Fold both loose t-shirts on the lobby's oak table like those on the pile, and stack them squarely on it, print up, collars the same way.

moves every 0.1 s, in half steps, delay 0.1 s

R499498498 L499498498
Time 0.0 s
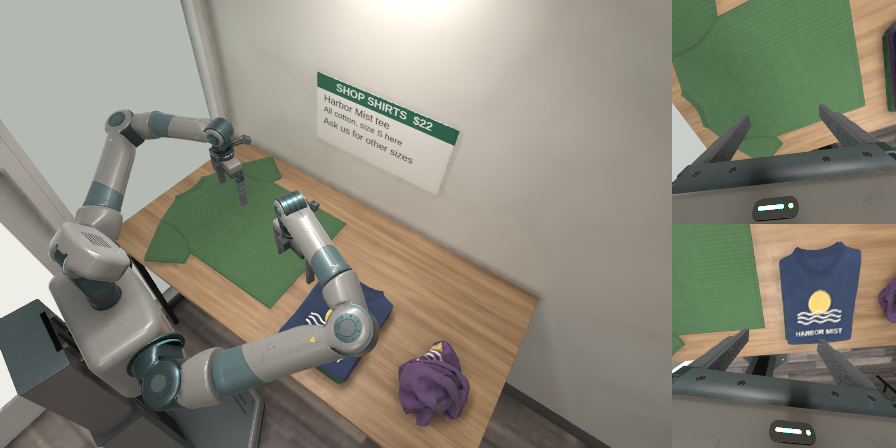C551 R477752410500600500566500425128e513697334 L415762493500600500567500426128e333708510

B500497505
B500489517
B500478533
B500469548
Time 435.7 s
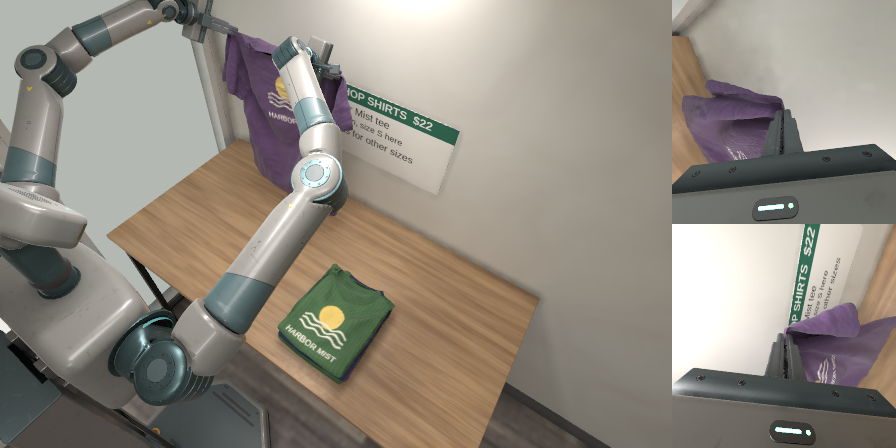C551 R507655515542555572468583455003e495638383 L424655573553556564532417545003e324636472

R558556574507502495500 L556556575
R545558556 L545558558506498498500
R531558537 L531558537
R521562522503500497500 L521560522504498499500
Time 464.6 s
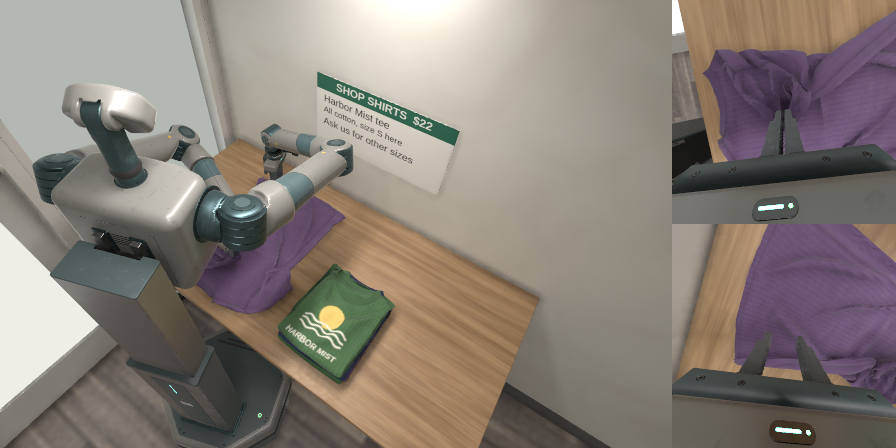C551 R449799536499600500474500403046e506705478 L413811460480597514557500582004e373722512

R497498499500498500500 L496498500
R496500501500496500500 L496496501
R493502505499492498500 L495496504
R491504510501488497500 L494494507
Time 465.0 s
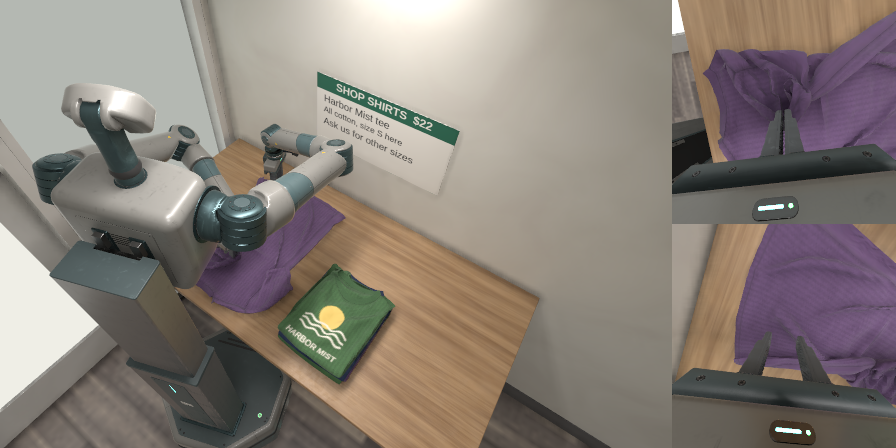C551 R449799536499600500475500403046e506705478 L413811460480597514557500582004e373722512

R488504513500482496500 L490494508
R485506516500478496500 L489492511501500502500
R482508520500474496500 L487492511
R481510524502470495500 L486490514
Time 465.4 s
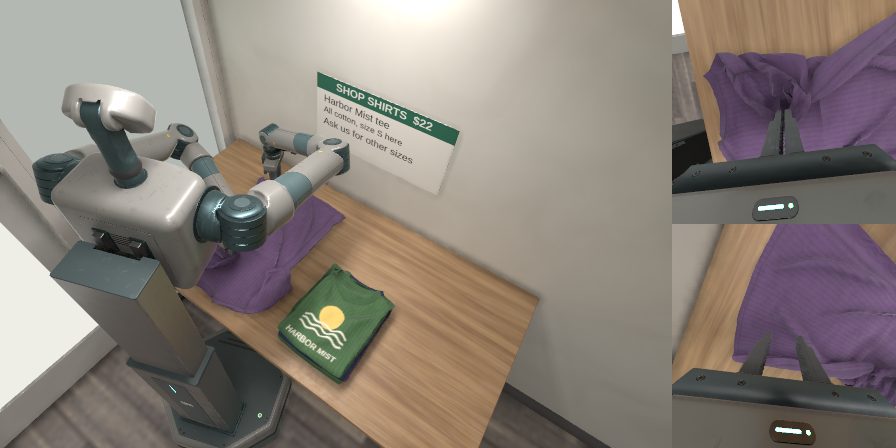C551 R447800539501600500484500401046e503705480 L412811461480597514557500582004e372721513

R480512527502466493500 L484490515503500501500
R477512530503464492500 L485490516
R476512533503462492500 L483490517
R474512533503458492500 L483490517501500502500
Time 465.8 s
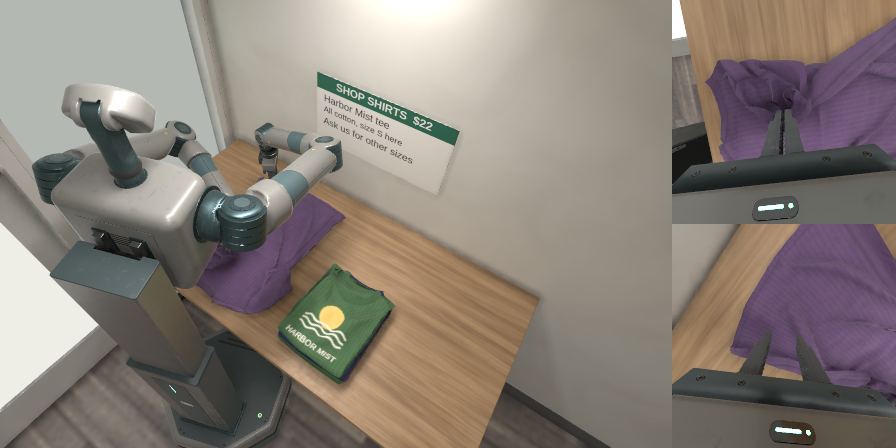C551 R445802543504600501501501400046e497706483 L410809464479597514557500582004e370720514

R474514533503456492500 L485490516501500502500
R473516536503454492500 L487490516
R474516538506454493500 L487490516
R472516538506452493500 L488490513501500502500
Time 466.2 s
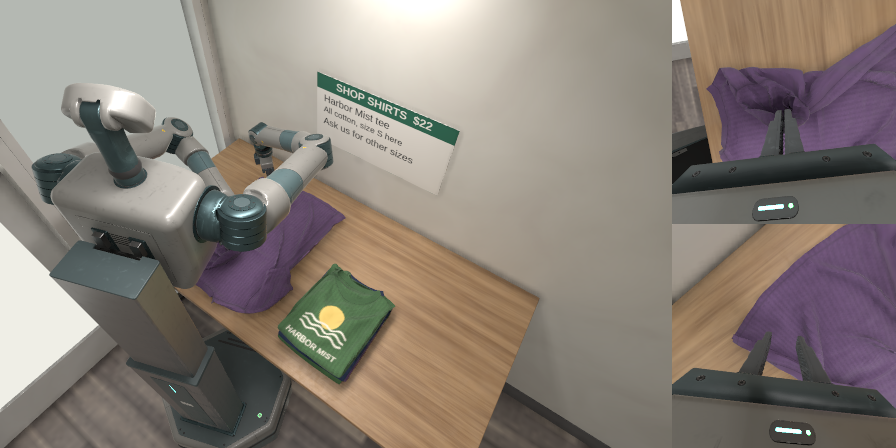C551 R441804548507600504522502402046e489707487 L408808466478597515557500582004e368718516

R472516538506452493500 L489492511
R472516538506452493500 L490492508503500501500
R474516538508452493500 L491494505
R472516538509454495500 L493496505
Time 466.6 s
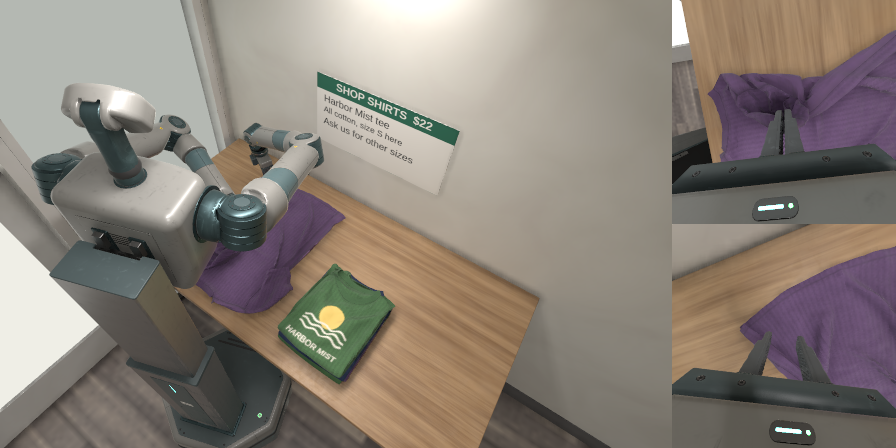C551 R436808555509599509549503413046e481708489 L406807469478596515557500582004e366716517

R473514536509454495500
R475514535507456497500
R477514534507458497500
R476514533507460497500
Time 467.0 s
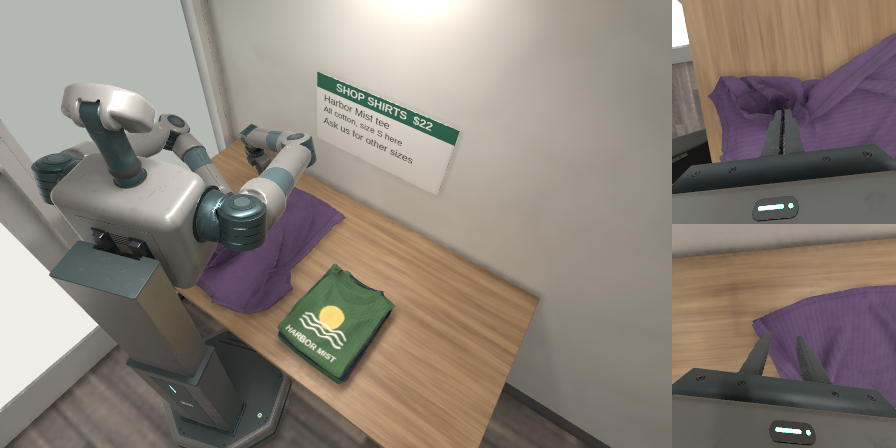C551 R432810561509598515570505429046e475710490 L405806470478596516557500582004e366716517

R479512529507462497500
R480512527507464497500
R481510524507468497500
R484508521506472498500
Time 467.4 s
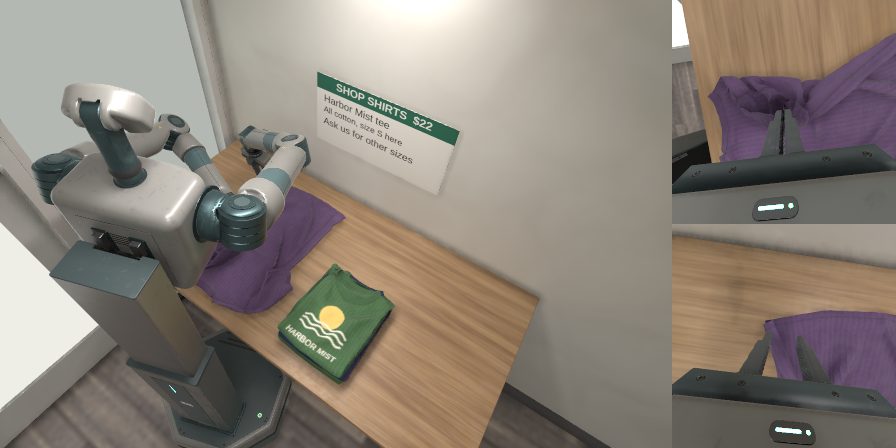C551 R428813567506598520584506446046e471712491 L405806470478596516557500582004e366716517

R487506518506476498500
R489504515504480500500
R491504510504486500500
R494502507502490499500
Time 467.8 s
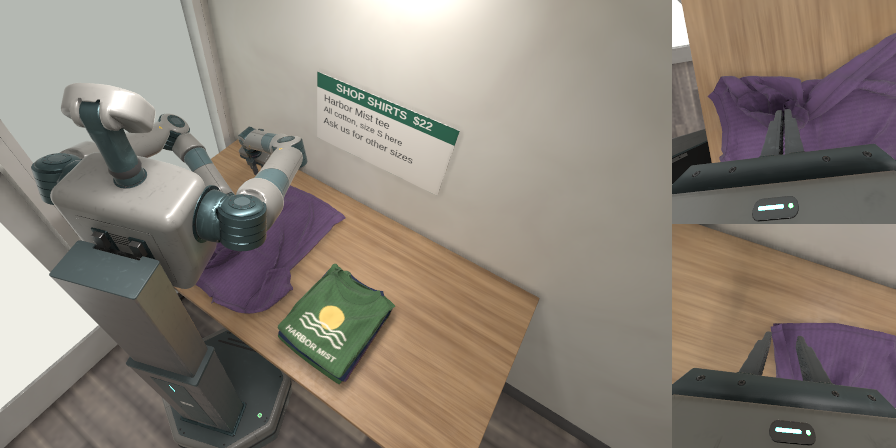C551 R426815570504597524591506459046e468713491 L405806470478596516557500582004e366716517

hold
hold
hold
hold
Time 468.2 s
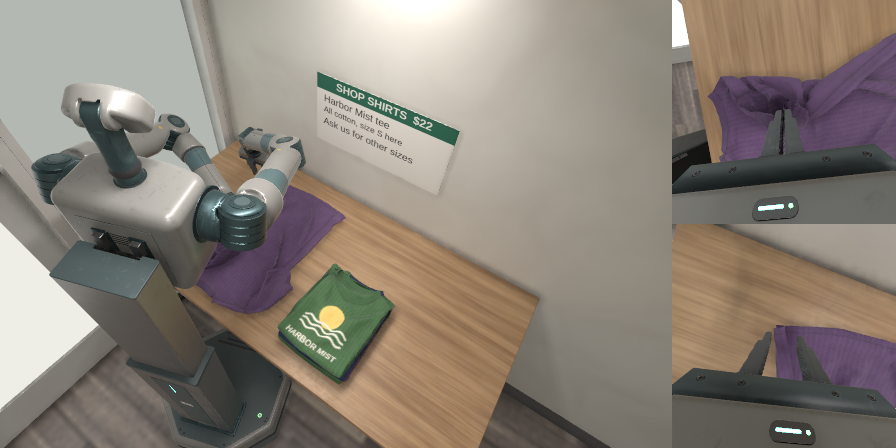C551 R425815571503597525593506463046e467714491 L405806470478596516557500582004e366716517

hold
hold
hold
R499496496 L497498499
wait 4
R499502496
R499508496499498498500
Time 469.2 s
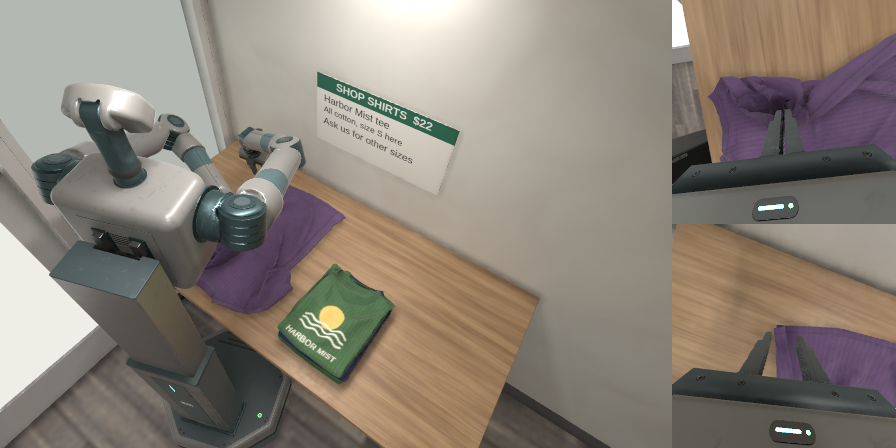C551 R425815571503597525593506463046e467714491 L405806470478596516557500582004e365716518

R496520495500498494500
R495528493499498492503
R495536491498496490500
R495538493498496488500
